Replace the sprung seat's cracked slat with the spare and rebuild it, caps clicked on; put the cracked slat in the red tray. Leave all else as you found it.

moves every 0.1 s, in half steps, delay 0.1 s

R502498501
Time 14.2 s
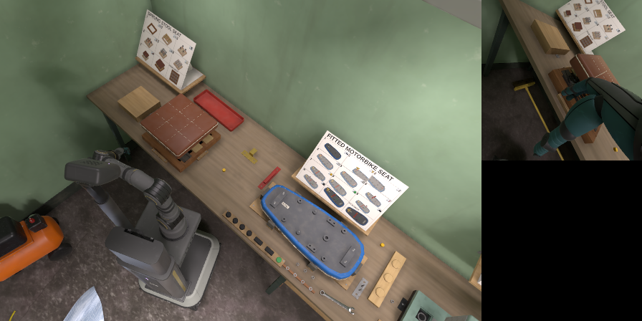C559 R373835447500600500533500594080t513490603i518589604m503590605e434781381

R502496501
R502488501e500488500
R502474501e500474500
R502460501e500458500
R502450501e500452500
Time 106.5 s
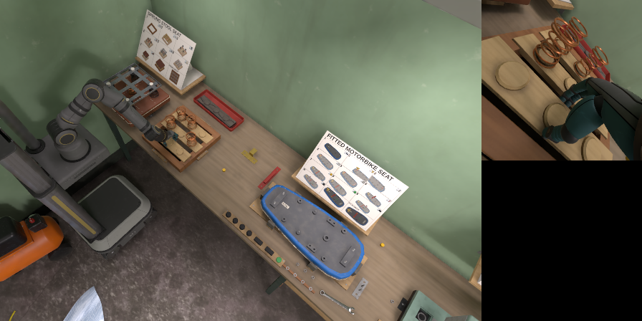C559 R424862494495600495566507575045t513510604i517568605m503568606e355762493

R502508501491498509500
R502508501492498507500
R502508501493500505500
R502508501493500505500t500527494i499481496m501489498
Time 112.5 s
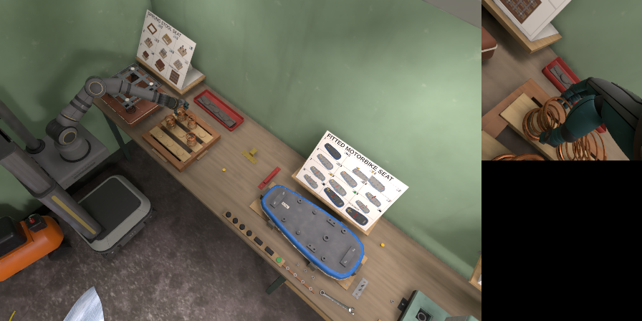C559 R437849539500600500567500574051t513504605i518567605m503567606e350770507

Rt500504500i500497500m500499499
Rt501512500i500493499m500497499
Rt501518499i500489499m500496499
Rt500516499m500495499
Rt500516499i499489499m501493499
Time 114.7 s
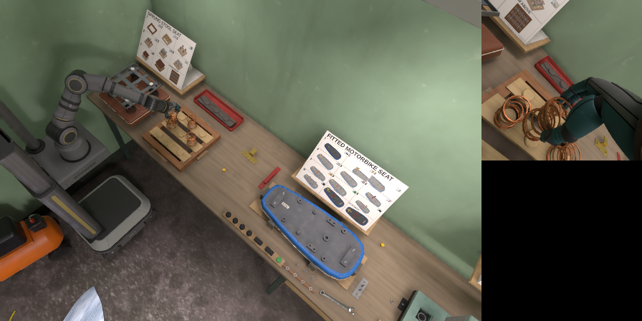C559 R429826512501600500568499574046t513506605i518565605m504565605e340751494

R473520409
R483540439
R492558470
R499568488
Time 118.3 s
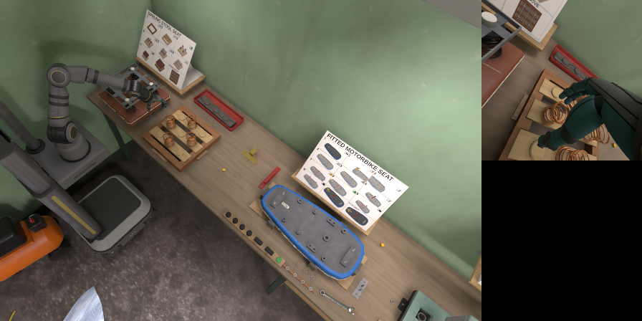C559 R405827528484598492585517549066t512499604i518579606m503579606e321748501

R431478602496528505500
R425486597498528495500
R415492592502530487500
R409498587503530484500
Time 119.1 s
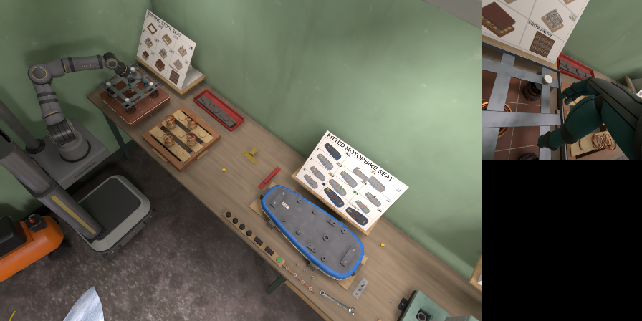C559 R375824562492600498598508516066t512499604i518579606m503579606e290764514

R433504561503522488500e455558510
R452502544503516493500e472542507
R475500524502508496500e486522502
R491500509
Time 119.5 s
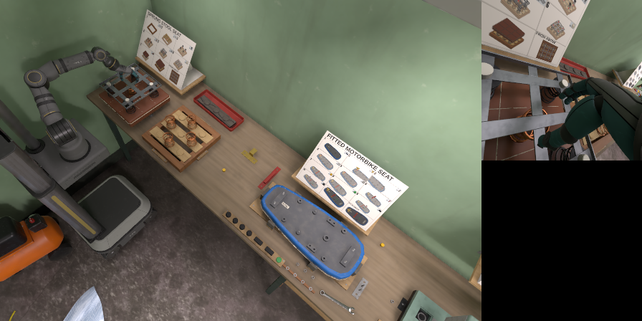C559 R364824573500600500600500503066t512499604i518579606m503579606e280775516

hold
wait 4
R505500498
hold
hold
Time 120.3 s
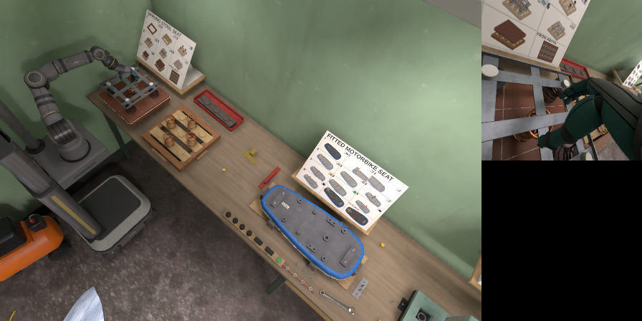C559 R363824573500600500600500503066t512499604i518579606m503579606e280776516

hold
R502518496
R500540496500498500500
R500556496
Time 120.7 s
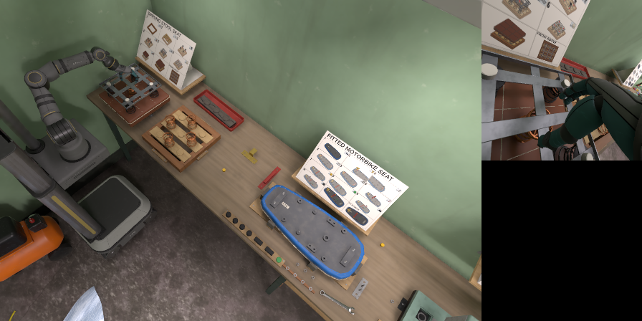C559 R363826573500600500600500503066t512499604i518579606m503579606e280777516

R501560498
R501558498
R501552498
R501534498
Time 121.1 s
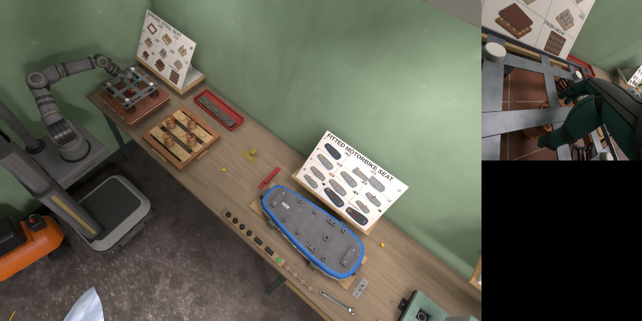C559 R363837573500600500600500504066t512499604i518579606m503579606e279780517

hold
hold
R503500499t500503500i499498500m500498500
Rt500506500i499496500m500495500
Ri500496500
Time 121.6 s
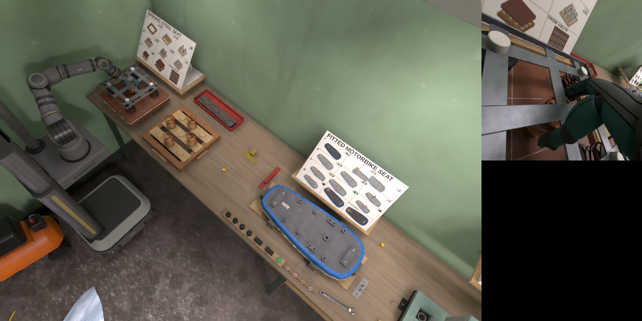C559 R363840573500600500600500504064t513501604i518578606m503578606e279781518

Rt500506500i500496500m500495500
Rt500505500i500496500m500495500
Rt500505500i500496500m500495500
Rt500505500i500496500m500495500
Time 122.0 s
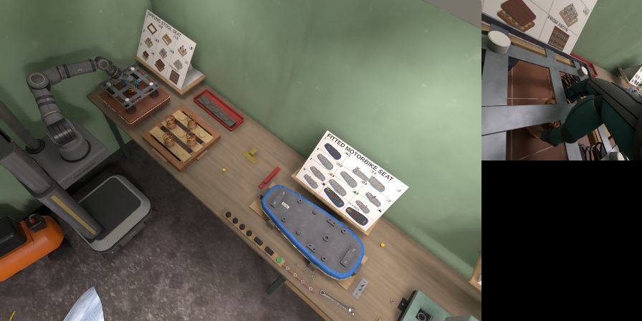C559 R363840573500600500600500504051t513508604i518572606m504571606e279781518

Rt500499500i500496500m500495500
Rt500499500i500496500m500500499
Rt500507500m500498499
Rt501522497i500489499m500494499
Rt503534492i500481497m500488498
Rt503535490i499478495m500487497
Rt503535489i499476494m501485496
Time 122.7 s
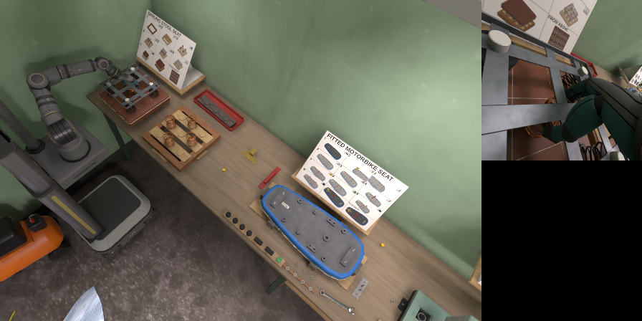C559 R363840573500600500600500504044t513512604i518569606m503568605e279781518

hold
Rt503535489m501486497
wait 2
Rt502528493i499481497m501489498
R503496499500500500500t502525494i499483497m501490498
R503494499
hold
Rt502529492i499481496m500488497
Rt502533491i499479496m500487497
Rt503536489i499476494m500486496
hold
R501492498
R504480497i499477495
R508466493
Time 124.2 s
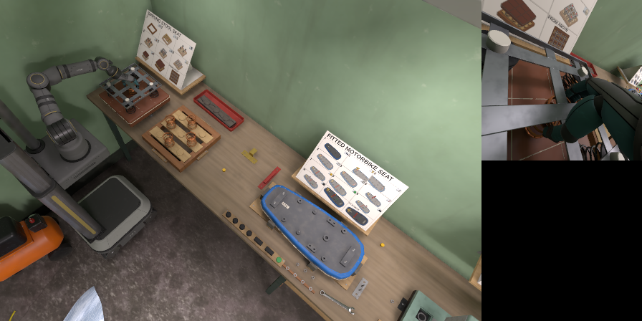C559 R363840573500600500600500504043t513512604i518568605m503567605e279782518

R523452480
R540446464e512472494
R555438451
R564440446
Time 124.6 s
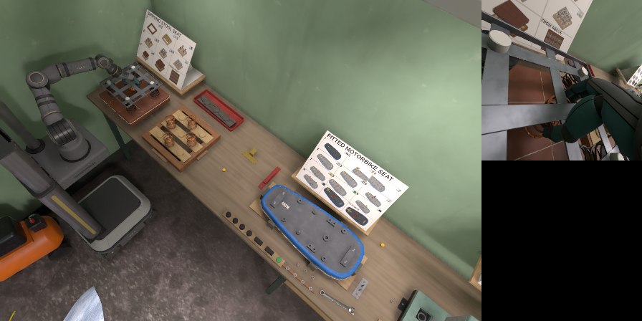C559 R367835570500600500600500504043t513511604i517568605m502567605e280778517

R569448440
R573460435
R580470430
R587478426e550468502
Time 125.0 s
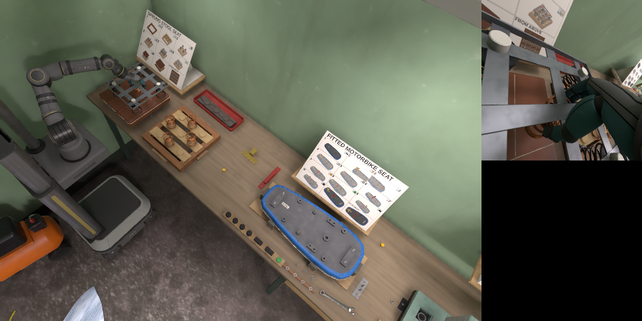C559 R378826560500600500600500504043t513512604i517568605m502567605e285771516

R591486422
R592490420
R590492419
R589492421
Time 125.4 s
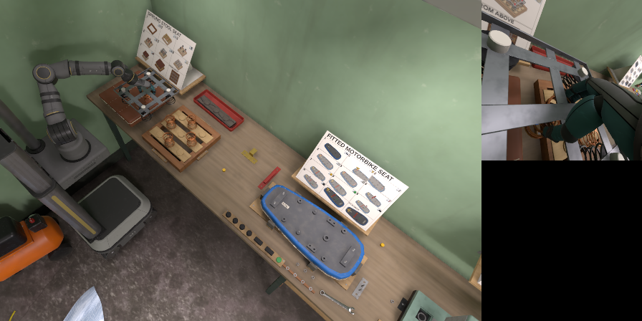C559 R394824546500600500600500504043t513512604i517568605m502567605e296765516

R591492422
R591492422501500498500
R591492422e582482486
R591492422e583488484
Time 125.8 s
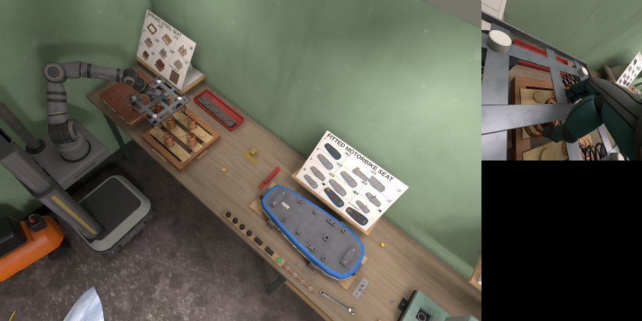C559 R411825532500600500600500504043t513512604i517568605m502567605e310759514

R591490422e585492481
R588492423e585496476
R585496425
R574504434t502535489m502486497
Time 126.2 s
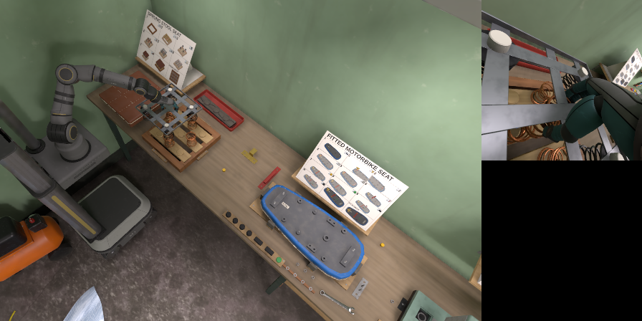C559 R427824518500600500600500504043t513512604i517568605m502567605e325758511

R551524454
R526544477
R507558495
R500560500
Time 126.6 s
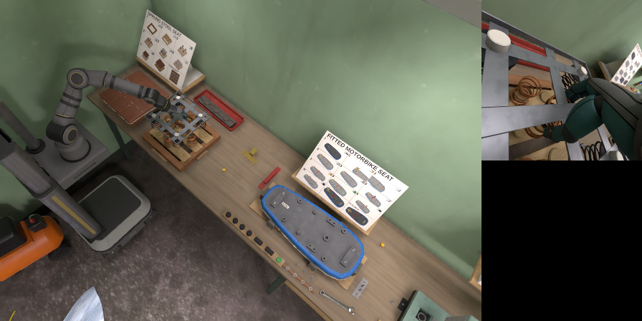C559 R438830509500600500600500504043t511512604i518568605m503568606e337759508

R498556499
R498548499
R498528499
hold
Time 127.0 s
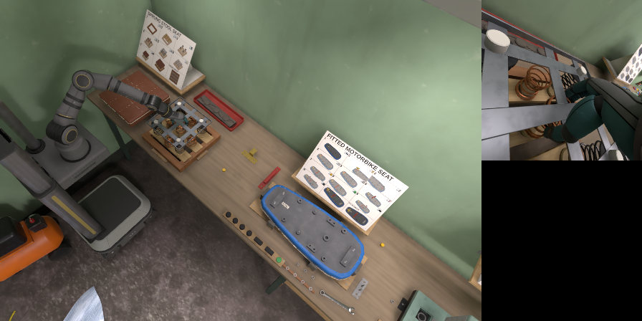C559 R438841509500600500600500504043t511512604i518568605m504568606e340762508

hold
hold
R500492500
hold
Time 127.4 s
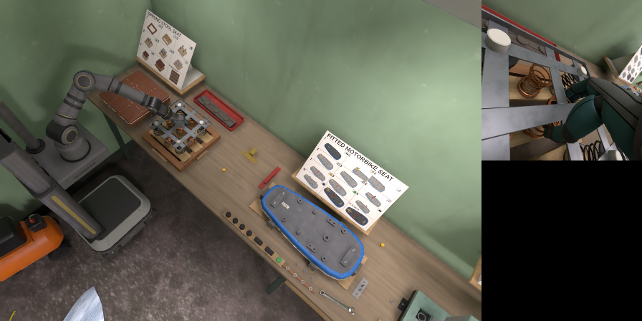C559 R438843509500600500600500504043t511512604i518568605m504568606e341762508

Rt505535489
hold
hold
hold
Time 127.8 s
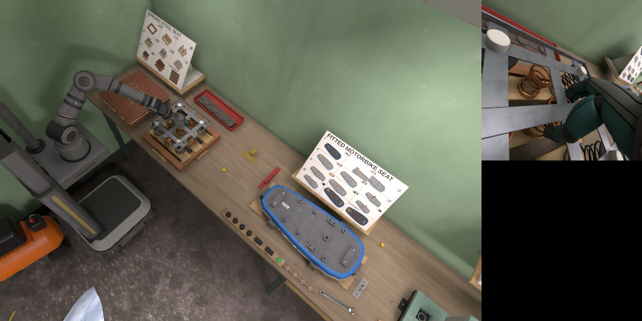C559 R438843509500600500600500504043t512512604i518568605m504568606e341762508

hold
hold
hold
hold
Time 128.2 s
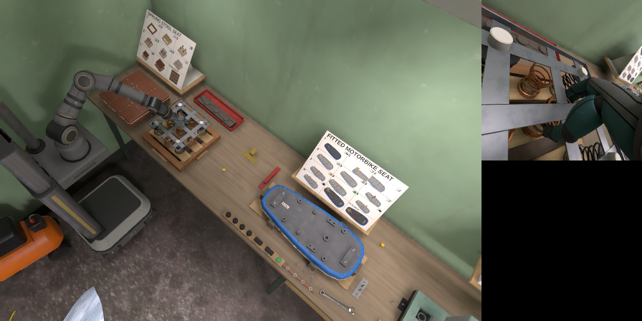C559 R438843509500600500600500504043t513512604i518568605m504568606e341762508

hold
hold
hold
hold
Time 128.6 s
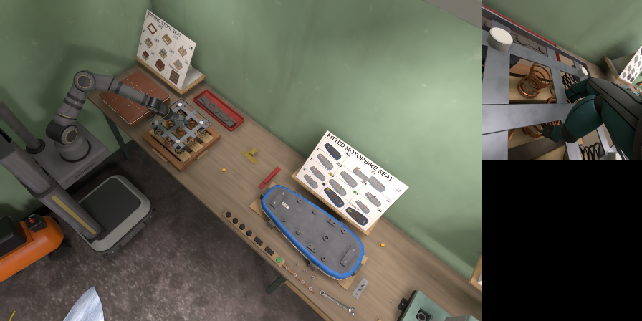C559 R438843509500600500600500504043t513512604i518568605m504568606e341762508

hold
hold
hold
hold
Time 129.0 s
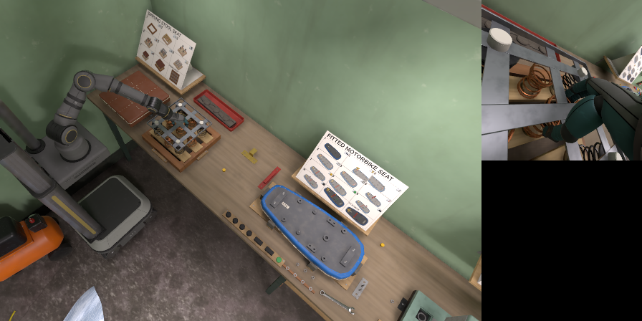C559 R438843509500600500600500504043t513512604i518568605m504568606e341762508

R498498499498500499500
R497504496496500498500
R497508496495500497500
R497508496
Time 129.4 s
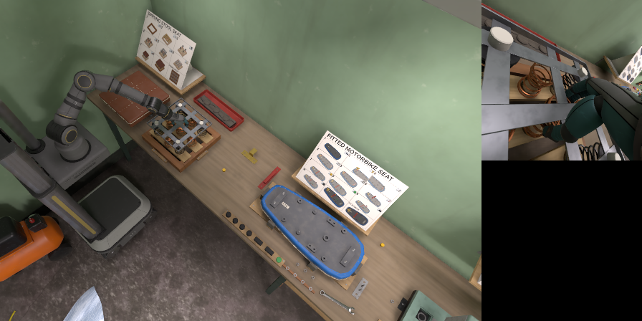C559 R438844509500600499600500504043t513512604i518568605m504568606e341763508

R498506499
R498506499e502508505
R499504497
R498504499
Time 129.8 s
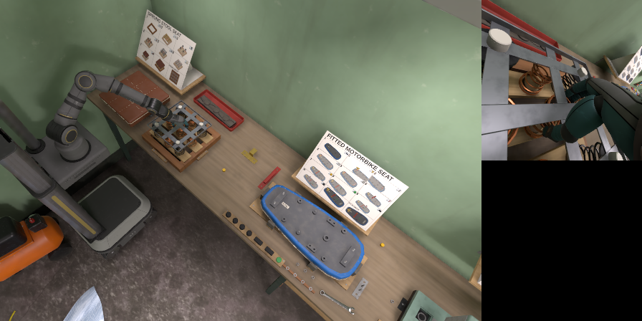C559 R438847509501600498600499504043t513512604i518568605m504568606e341764509

R499504497
R499512497t502527493i499482497m500489497
Rt500510499i500494499m500496499
Rt500499500i500501500m500501500
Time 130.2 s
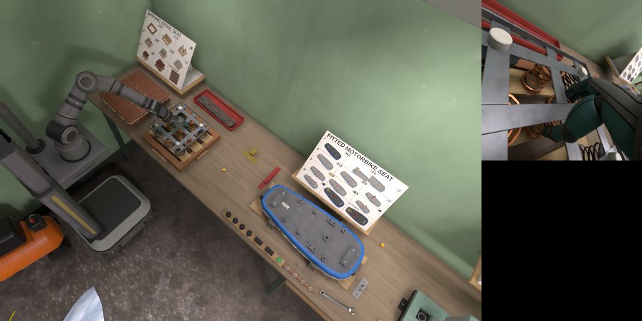C559 R438849508501600498600499504044t513512604i518568605m503568606e342765509

Rt500499500i500501500
R500500500t500498500i500501500m500502500
Rt500498500i500502500m500502500
Rt500494500i500505500m500505500
Rt500490500i500511500m500510500
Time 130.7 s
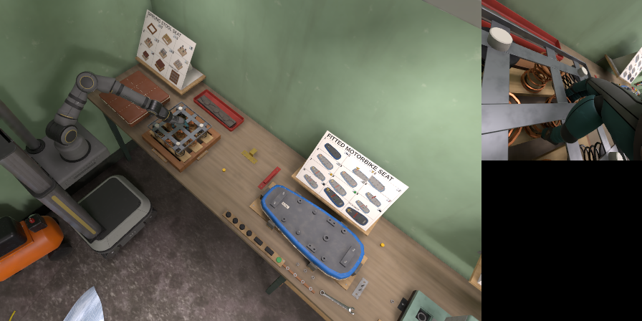C559 R438850508501600498600499504050t513508604i518572605m503571606e342765509

Rt500492500i500508500m500507500
Ri500502500m500503499
Rt500499500
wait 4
R498502499
hold
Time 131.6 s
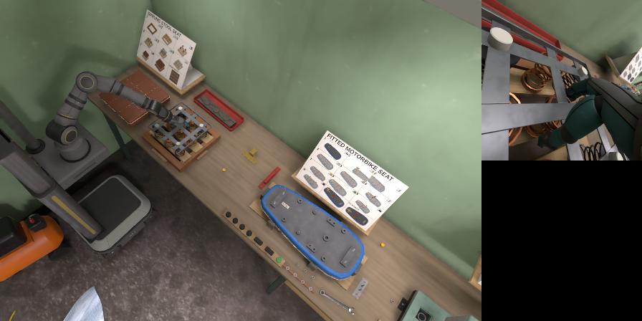C559 R438850508501600498600499504066t513500604i518579606m503578605e342765509

hold
hold
R500476500
R500452500
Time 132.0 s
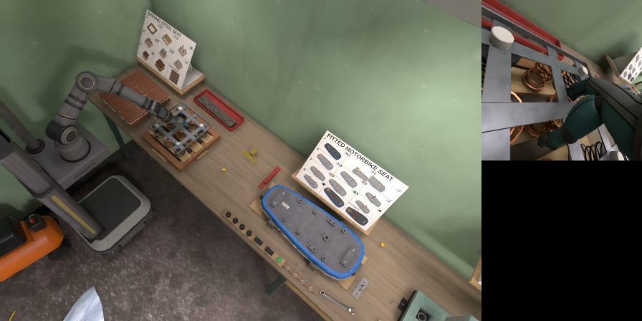C559 R437850508501600498600499504066t513500604i518579606m503578605e342765509

R499422502
R495410506t500497500i500503500m500504500
R481420515504508506500t500494500i500506500m500506500
R468442525509518513500m500506500
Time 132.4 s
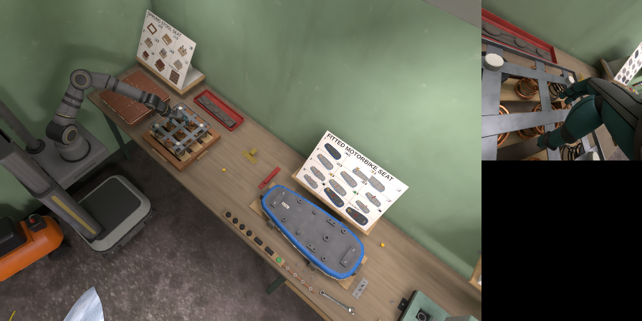C559 R437836509501600498600499504069t513498604i518581606m503580605e338762509

R456468536515526519500
R448486544519530520500e465508523
R442496547520532523500e465510523
R439500548519532525500
